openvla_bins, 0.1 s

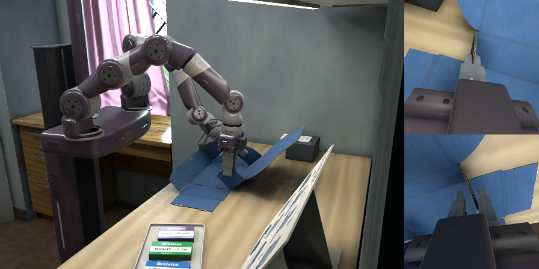R 88 115 1180, -4 97 25, -47 21 -86, 25. L 156 66 1377, 78 61 13, -21 46 -87, 2. Base. Camera 535, -2 -95 -30

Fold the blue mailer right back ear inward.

129 128 130 121 133 133 33 128 128 128 128 128 128 1 128 128 128
